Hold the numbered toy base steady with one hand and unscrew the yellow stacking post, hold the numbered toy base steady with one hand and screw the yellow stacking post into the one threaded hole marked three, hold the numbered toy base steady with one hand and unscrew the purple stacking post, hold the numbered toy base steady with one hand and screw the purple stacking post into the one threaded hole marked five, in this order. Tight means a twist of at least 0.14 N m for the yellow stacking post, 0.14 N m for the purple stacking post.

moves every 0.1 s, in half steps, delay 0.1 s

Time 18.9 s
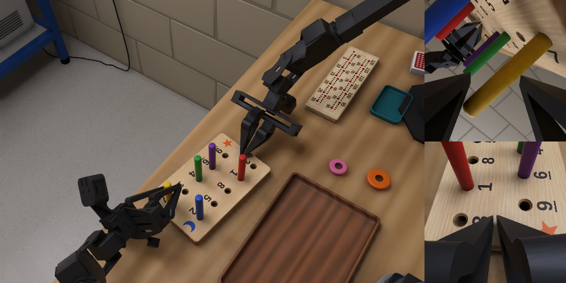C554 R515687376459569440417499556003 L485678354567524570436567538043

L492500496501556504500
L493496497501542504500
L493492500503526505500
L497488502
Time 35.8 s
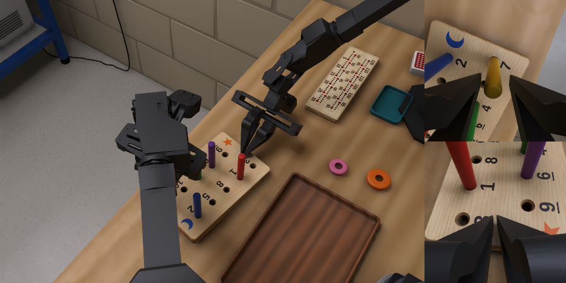C554 R515687376459569440417499556003 L478672353494600498417495555025

L505452504501640502500
L505450504501638502500
L504452502501632502500
L503454501504608502500
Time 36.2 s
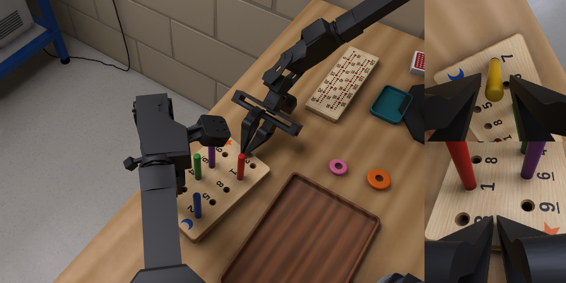C554 R515687376459569440417499556003 L478673353494600499495501600025

L503454501506580501500
L502454503507546500500
L502456503
hold
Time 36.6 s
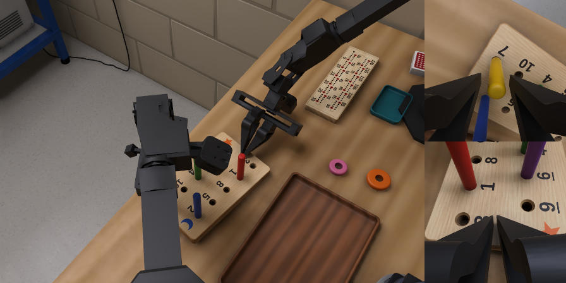C554 R515687376459569440417499556003 L478672353494600499531503595025

hold
L502462506510500500496
L503466508509502499475
hold
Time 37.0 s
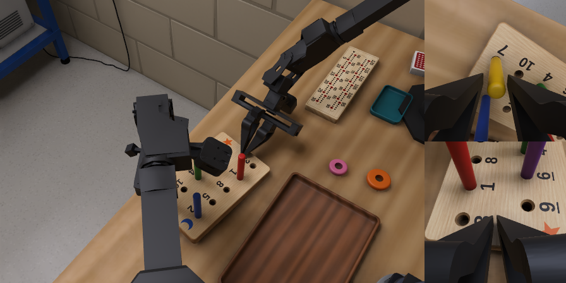C554 R515687376459569440417499556003 L478672353494600499531502595017

L502466506
L502468506507500500500
L502468506507496500500
L502470506508480502500
L503472508510458500500
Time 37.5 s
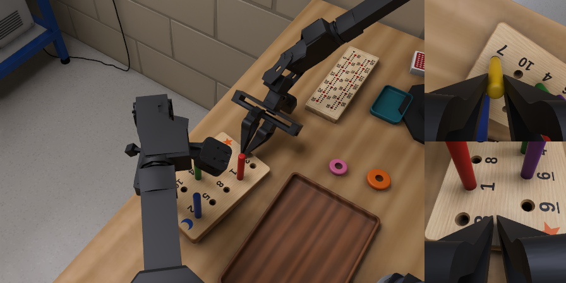C554 R515687376459569440417499556003 L478672353494600500529502596013

L503476508510424500500
L501478509512394499500
L501480509512372499500
L501480509513364501500
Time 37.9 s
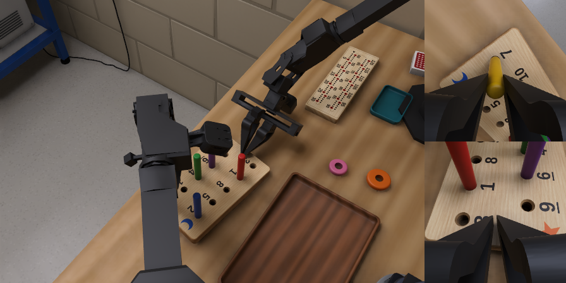C554 R515687376459569440417499556003 L478672353494600500473499596013

L498480508513360501500
L498480508513360501500
L497480507514360500500
L496480505514360500500
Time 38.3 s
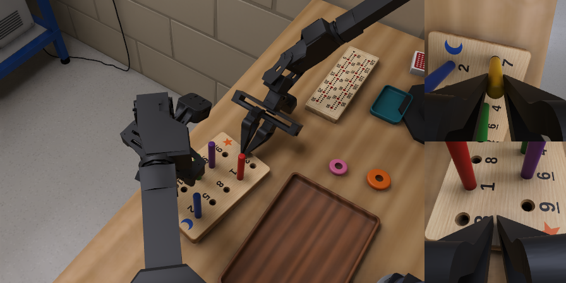C554 R515687376459569440417499556003 L478672353494600499415495553013

L496478505514360500500
L496476505514360500500
L495472503513360498500
R528550505 L494468502513360498500
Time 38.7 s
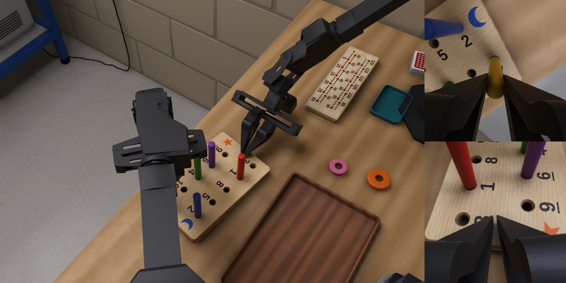C554 R515687376459569440417499556003 L478672353494600499408494461013

L494464502516360499500
R528548505 L494458502516360499500
L494458502516360499500
L494456502516358499500
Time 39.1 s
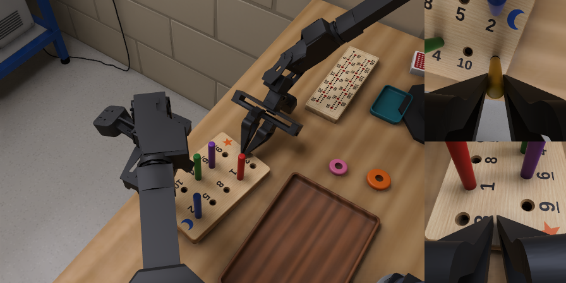C554 R515687376459569440417499556003 L478672353494600499458496409013

L496456501519358499500
L496456501519360499500
L497456502519360499500
L498456501516360499500
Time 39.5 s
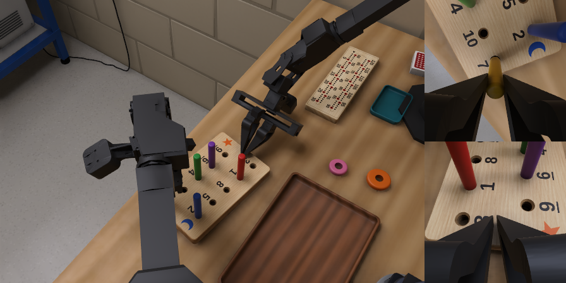C554 R515687376459569440417499556003 L478672352494600499550502413013

L499456503516362499500
L499456503516368499500
L501456502516392499500
L501456502514420500500
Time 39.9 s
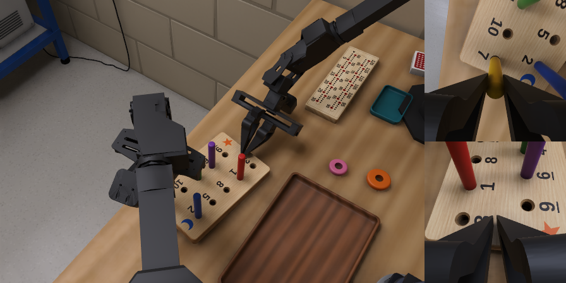C554 R515687376459569440417499556003 L478672352495600499594505467013

L499456503513454501500
hold
hold
L499456503510498500512
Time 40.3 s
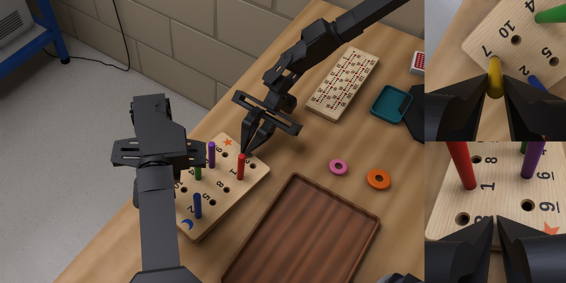C554 R515687376459569440417499556003 L478671352495600499600505494013

hold
hold
hold
L498456504508502502500
L498456504508520502500
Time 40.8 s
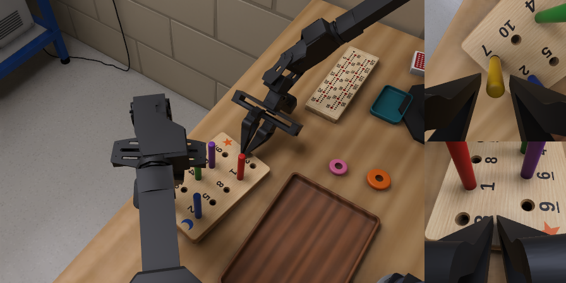C554 R515687376459569440417499556003 L478671352495600499600505494025

L498456504507546503500
L497458507505580504500
L496462508502608503500
L496470508499628503500
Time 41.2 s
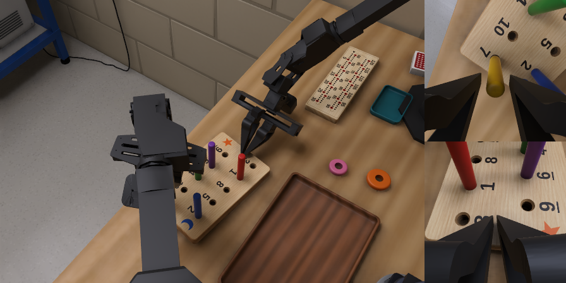C554 R515687376459569440417499556003 L478671352494600499593505463025

L496478508497636502500
L496482508496638501500
L496484508496638501500
L496486508494638502500
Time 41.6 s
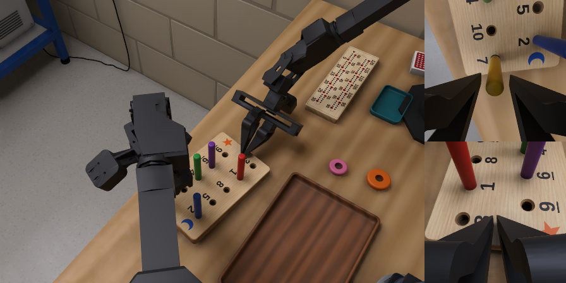C554 R515687376459569440417499556003 L478671352494600500546502411025

L496484508496638501500
L498484508494640502500
L498482508496640501500
L500482507496640501500
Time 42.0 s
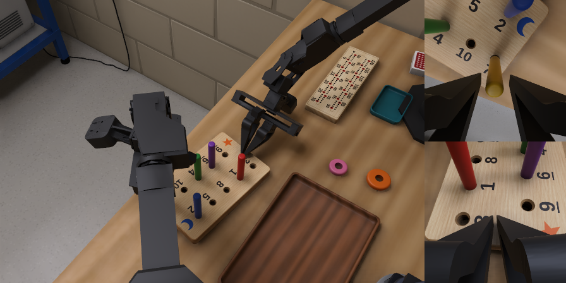C554 R515687376459569440417499556003 L477671353494600499464497407025

L503482508496638501500
L503482508497638502500
L504482507497638502500
L506480505497640502500
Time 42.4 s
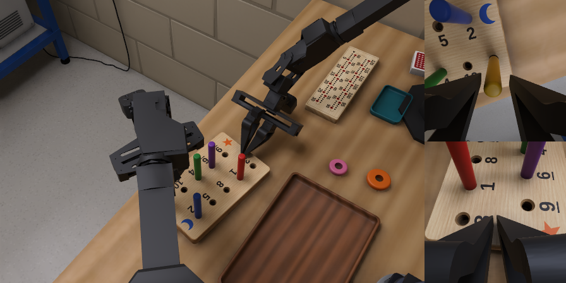C554 R515687376459569440417499556003 L477671353494600499403494476025

L507476503497642502500
L506470501497640502500
L506460501499640503500
L504454502501640502500
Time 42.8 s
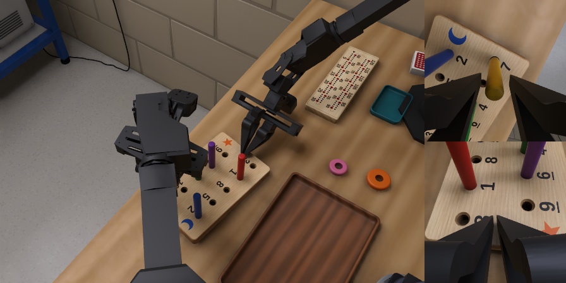C554 R515687376459569440417499556003 L478672353493600499418495557025

L504450502501642502500
L502450503501638502500
L504454502501632502500
L503456501504608502500
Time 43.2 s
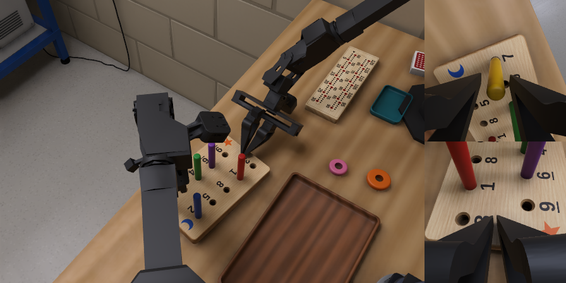C554 R515687376459569440417499556003 L478672353493600499478499598025

L501456502506580501500
L502456503507546500500
L501456504508522502500
hold
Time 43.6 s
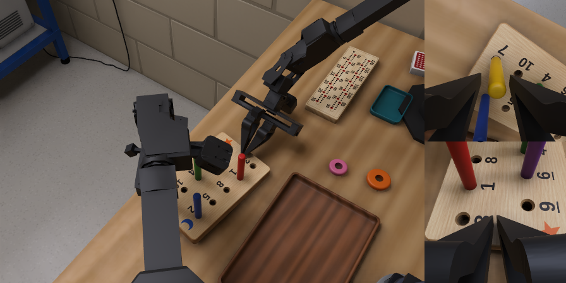C554 R515687376459569440417499556003 L478671352494600500531502595025

hold
L502468506507500500496
L502478506506500498475
L502480506
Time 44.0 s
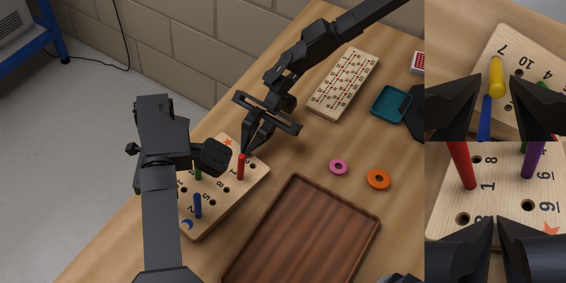C554 R515687376459569440417499556003 L478671352494600500534503594021

hold
hold
L500482507506498501500
L500482507506482501500
L500480507507460500500
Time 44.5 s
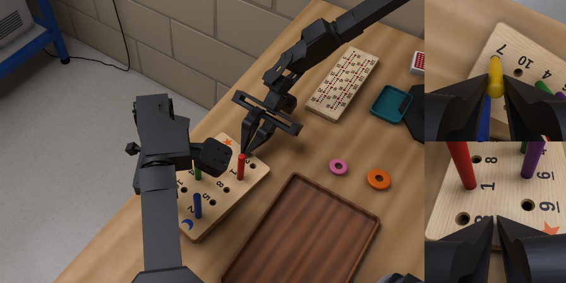C554 R515687376459569440417499556003 L479671353494600500533502594013

L500480507510426500500
L500480507512396499500
L498480508512376499500
L498480508512368499500
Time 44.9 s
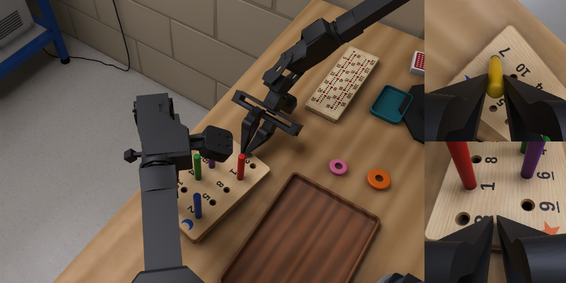C554 R515687376459569440417499556003 L479671353494600500497500600013

L498480508512366499500
L497480507513366501500
L496480505513364501500
L495480506513364501500
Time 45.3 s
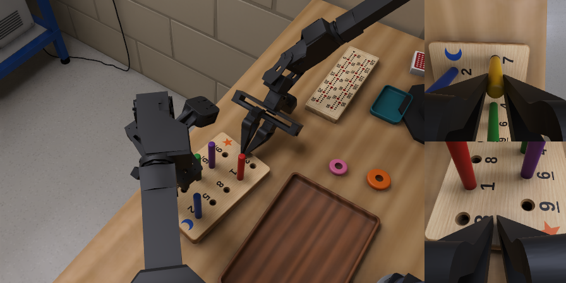C554 R515687376459569440417499556003 L478671353494600500419495559013

L495480506512366499500
L493480504512366499500
L494476502513366498500
L494472502514364500500
